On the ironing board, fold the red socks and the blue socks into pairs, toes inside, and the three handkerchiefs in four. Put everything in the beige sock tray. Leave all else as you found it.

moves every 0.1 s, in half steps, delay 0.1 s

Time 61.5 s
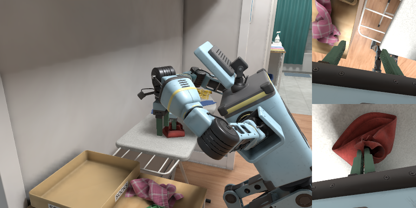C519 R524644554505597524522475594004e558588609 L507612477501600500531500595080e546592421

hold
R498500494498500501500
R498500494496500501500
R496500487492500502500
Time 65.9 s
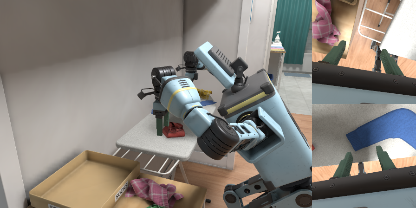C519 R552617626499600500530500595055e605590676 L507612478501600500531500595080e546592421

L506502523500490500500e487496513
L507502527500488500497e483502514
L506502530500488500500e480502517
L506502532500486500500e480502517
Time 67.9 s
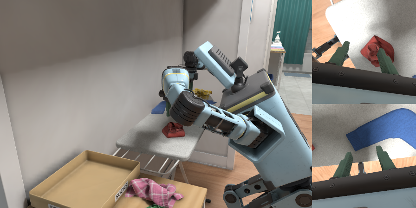C519 R552617626500600500530500595055e605590676 L522622533500600499440501580065e526580458

L521524552502468499500
L519526546500470500500e497486543
L518526542500472500500
L517522539500476500500
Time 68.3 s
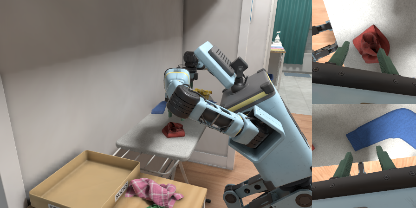C519 R552617626500600500530500595055e605590676 L526628545500600499422501563065e525577469

L516522535502478499500
L514522529502480499500
L513520525500482500500
L511516522500484500500
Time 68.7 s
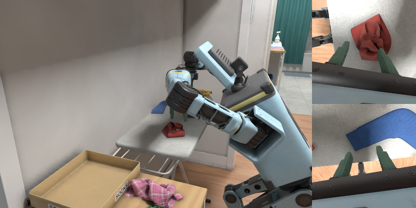C519 R552617626500600500530500595055e605590676 L529632552500600500413500550065e524577476

L511514520501488502500
L508512516501488502500
L508512516500490500500
L506510513502492499500
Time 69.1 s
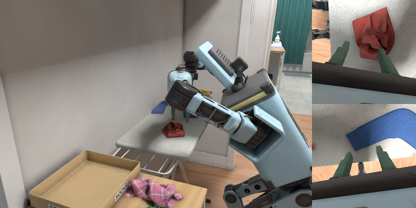C519 R552617626500600500530500595055e605590676 L532636557499600499408500538065e524576481

L504506507500494500500
hold
hold
hold
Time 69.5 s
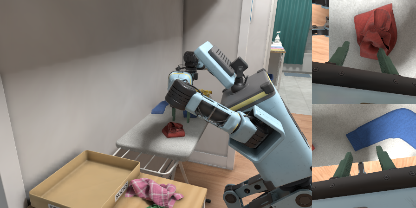C519 R552617626499600500530500595055e605590676 L533637559500600499406500534065e524576483

L499510498503502501500
L499524498503504503496
L497538499504504505500e501500497
L497546497502504508500e508486499
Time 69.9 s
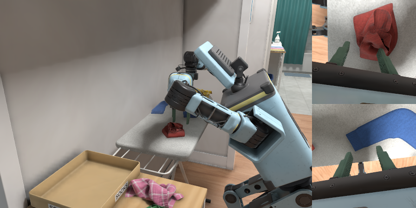C519 R552617626499600500530500595055e605590676 L533640559499600501406498535061e523577482

L499538496502504506500e508484499
L499526498504502505500e509484501
L500516500e507488502
hold
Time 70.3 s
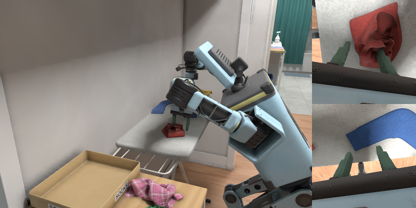C519 R552617626499600500530500595055e605590676 L532648558494600503408493537062e525574482

hold
hold
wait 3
L499504498
hold
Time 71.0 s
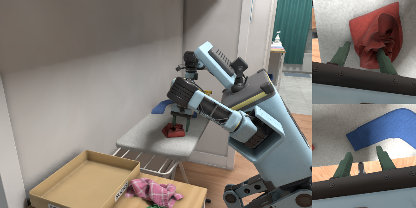C519 R552617626499600500530500595055e605590676 L532649558494600503408493537062e525574483

hold
L500502500
L500504500
hold
L500504500
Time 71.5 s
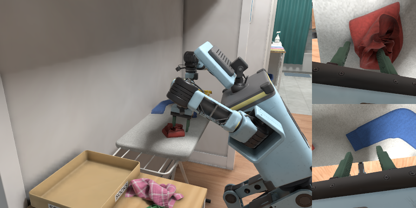C519 R552617626499600500530500595055e605590676 L532649558493600503408493537062e525574483

hold
L500504500
hold
L500504500
hold
L500506500
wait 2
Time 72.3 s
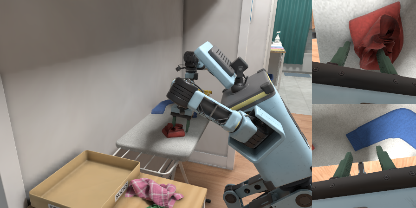C519 R552617626499600500530500595055e605590676 L532650558493600504408492537061e525574483

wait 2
L500504500499500498491
L496504501
L494504502499500498490
L494504502
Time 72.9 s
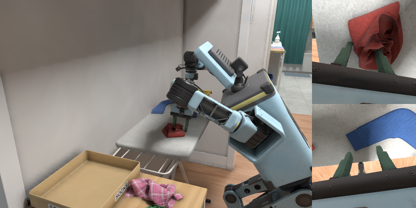C519 R552617626499600500530500595055e605590676 L532650559493600504408492537053e525574483

L496504501499500498493
L494504502
L494504502499500498492
L494504502
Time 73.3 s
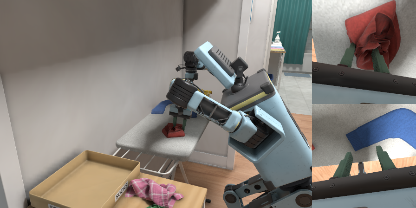C519 R552617626499600500530500595055e605590676 L530649559493600504408492537038e525575483

L494506502497500499492
L494504502
L494504502499500498492
L492504502
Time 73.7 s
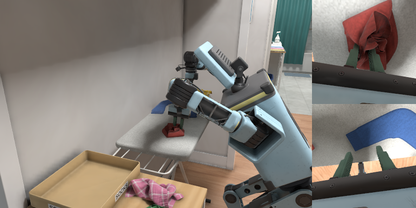C519 R552617626499600500530500595055e605590676 L529649560493600503408492537023e525575484

L492504502499500498492
L493504504
L493506504500500500495
L490506503500500500495
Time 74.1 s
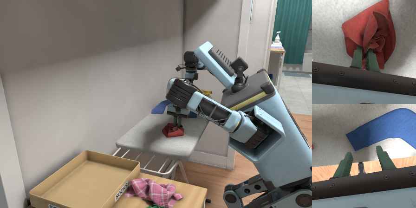C519 R553617626499600500530500595055e605590676 L528649560494600503407493537009e524576484

L490504503
L492504502
L494506502
hold
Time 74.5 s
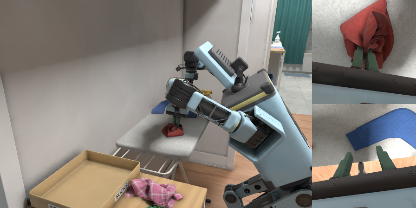C519 R552617626499600500530500595055e605590676 L526649561494600503407493537007e524576484

hold
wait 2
L498498501
L498494501
L496486501
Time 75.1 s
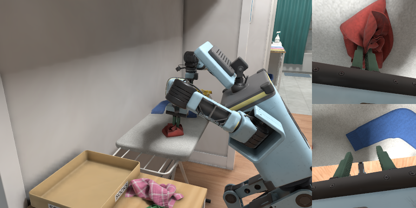C519 R552617626499600500530500595055e605590676 L526648561494600503407493537007e524576484

L498478501
L500474500
L500472500
L498478501
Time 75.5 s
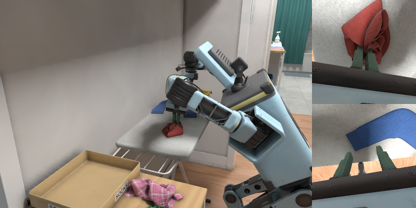C519 R552617626499600500530500595055e605590676 L526644561494600503407493537007e525574484

L501486502
hold
L500498500
hold
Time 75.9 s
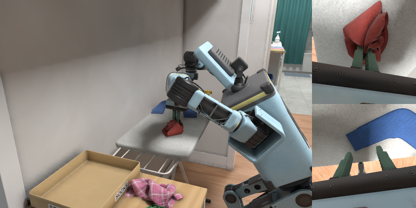C519 R552617626499600500530500595055e605590676 L526641561494600503407493537007e526573483

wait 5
L500488500
L500476500
L499472498
L499470498501502502500
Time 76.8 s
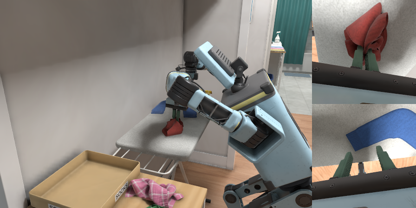C519 R552617626500600500530500595055e605590676 L526638561494600503407493537007e526572483

L497468499e496506495
L497468499
L496468495
L496466495
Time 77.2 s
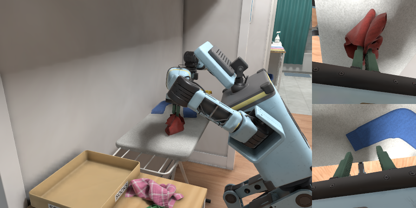C519 R552617626499600500530500595055e605590676 L525632560493600503408492538007e526572482

L496466495e499502496
L494468494e492512496
L488474489
L487478485
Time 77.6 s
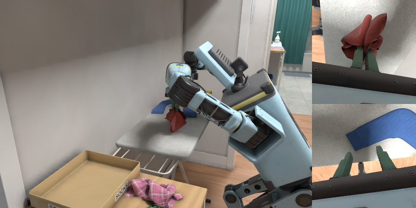C519 R552617626499600500530500595055e605590676 L524624559493600503408492538007e526573480

L484476478
L478474471499500503500
L469474462
L461476452501500502500
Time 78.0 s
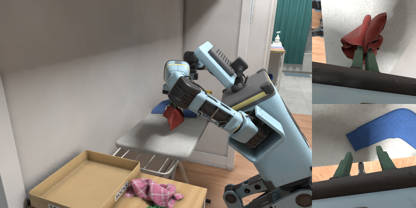C519 R552617626499600500530500595055e605590676 L521619554493600503408492538007e527572476

L455478441
L451478434501500502500
L445478430e509508444
L442482426501500502500e512510446
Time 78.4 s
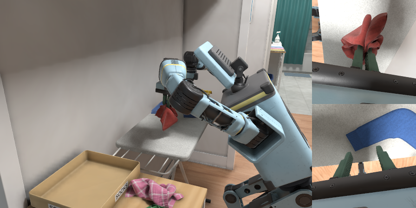C519 R552617626499600500530500595055e605590676 L511614542492600503408491538007e527574465

L440488425e508516449
L438492428499500503500e507518456
R500500500 L440494431501500504500e506518460
L441500435501500504500e507518464
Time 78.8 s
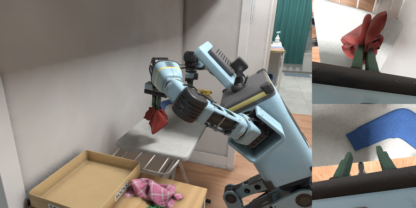C519 R552617626499600500530500595055e605590676 L498610526491599504408490538007e529577454

L437500436500500506500
L433500438500500506500
L434500440501498504500
L434500440501498504500
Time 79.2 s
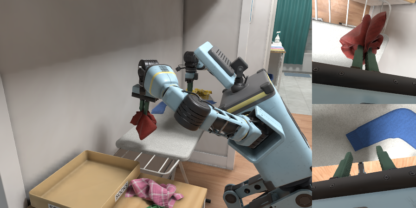C519 R552617626499600500530500595055e605590676 L484610511487599505408486538007e530582447

L434500442502500506500
L438500445502500506500e500506494
L439500448502500506500e499502498
L441500450
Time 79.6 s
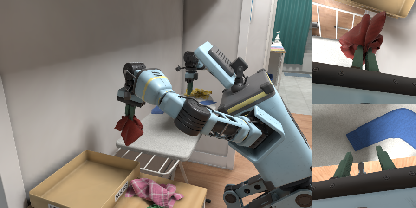C519 R552617626499600500530500595055e605590676 L469611498485599506409484537007e530584445

L445504453499500504500
L449504460499500504500
L454502462501500504500
L459502465501500504500
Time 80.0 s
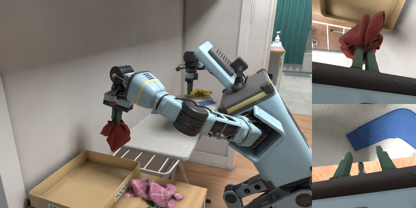C519 R552617626499600500530500595055e605590676 L457611488482598507409481537007e528586447

L462504468501500504500
L466508473501500504500
L471516476
L474522479499500504500
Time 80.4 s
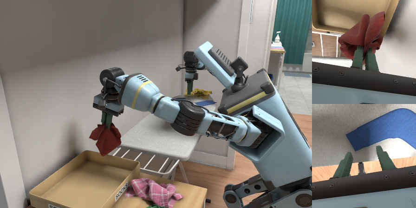C519 R552617626499600500530500595055e605590676 L449612481480598508410479537007e526587450

L477524480
L479524482
L480524485501500502500
L482524489
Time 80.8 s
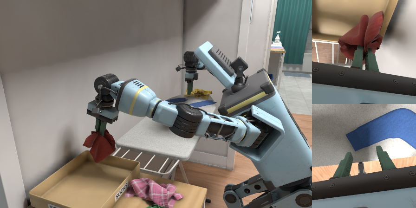C519 R552617626499600500530500595055e605590676 L444617477479597508410477537007e525590451

L486522488501500502500
L486520488e499502503
L486520488501500502500
L489516491
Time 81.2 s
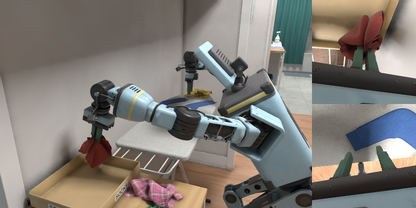C519 R552617626500600500530500595055e605590676 L440623474478597509410476537007e524592451

L492510494
hold
hold
hold
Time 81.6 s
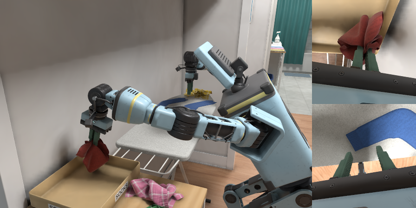C519 R552617626499600500530500595055e605590676 L438625472477597509410476537007e523592452

hold
hold
hold
hold
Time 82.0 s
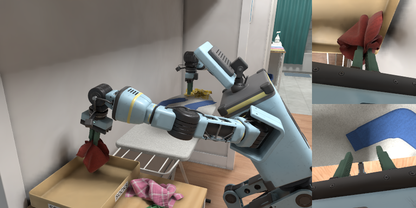C519 R552617626499600500530500595055e605590676 L438625472477597509410476537007e523592452

hold
hold
hold
hold
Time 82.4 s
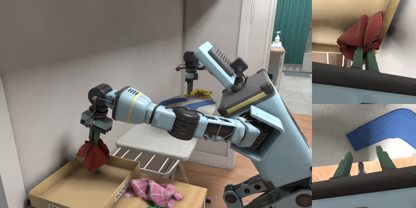C519 R552617626500600500530500595055e605590676 L438625472477597509410476537007e523592452

hold
hold
hold
hold
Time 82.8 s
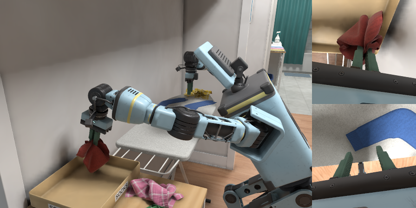C519 R552617626500600500530500595055e605590676 L438625472477597509410476537007e523592452

hold
hold
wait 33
L494506502
L487512504
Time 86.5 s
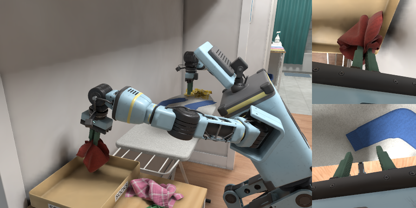C519 R552617626499600500530500595055e605590676 L438625472477597509410476537007e523592452

L481518506
L478522505
L480530502501498502500
L482538502
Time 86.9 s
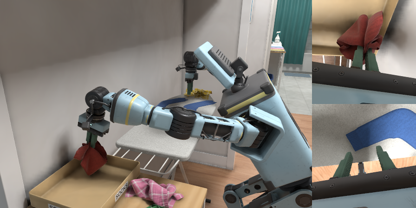C519 R552617626499600500530500595055e605590676 L435629473477597509410476537007e521594457

L490544501499500498500
L500548500499500496500
L508548498498500494500
L511544496498500494500
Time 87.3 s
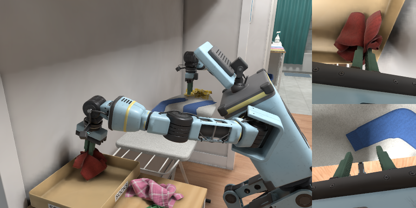C519 R552617626499600500530500595055e605590676 L432639474479597508410477536007e519599458

L511538496498500492500
L511530496498500492500
L510522497498500492500
L508516498498500494500
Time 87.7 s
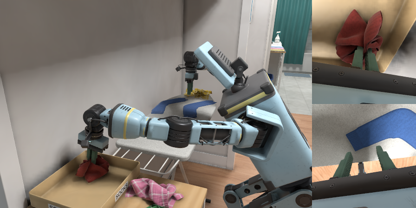C519 R552617626499600500530500595055e605590676 L435647473484599507409483537007e519603456

L504510499
hold
L500500500
hold
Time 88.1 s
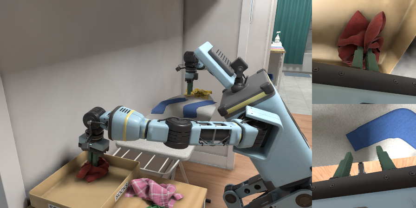C519 R552617626499600500530500595055e605590676 L436649472487599506408485537007e519604456

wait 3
L506498498499500498500
L511494496
L513494496497500499500
L513496494497500497511
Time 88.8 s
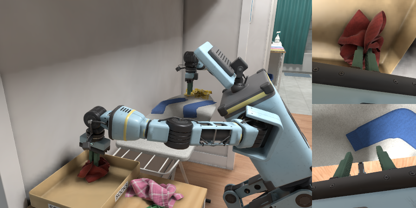C519 R552617626500600500530500595055e605590676 L438648472488599505408487537007e519603455

L511498496499500496500e503490495
L511498496499500496522
L511498496499500496500
L511502496499500496511
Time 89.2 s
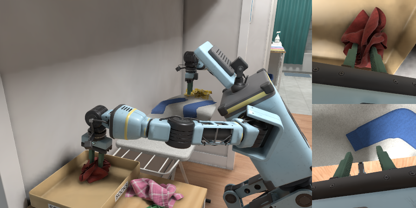C519 R552617626499600500530500595055e605590676 L440648471490599504408490537029e521602453

L511500496499500496500
L511500496499500496510
L511500496499500496500
L511500496499500496511
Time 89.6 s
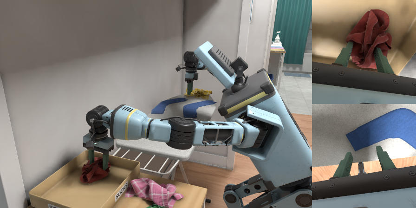C519 R552617626500600500530500595055e605590676 L443648470493600503407492537050e521601451

L513500496499500496500
L513500496
L513496496499500498500
L514490498
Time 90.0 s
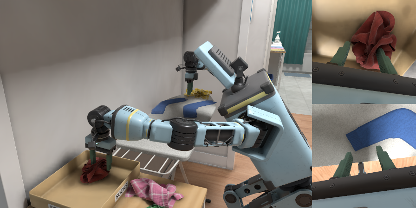C519 R552617626499600500530500595055e605590676 L446648469495600502407495537062e522601449

L514482498
L511472494
L506456494
L500442494
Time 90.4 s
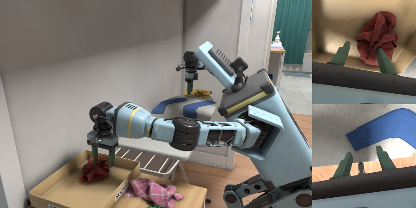C519 R552617626499600500530500595055e605590676 L448643468495600502407495537062e524600446

L498436492
L496436489
L496448487
L496462489
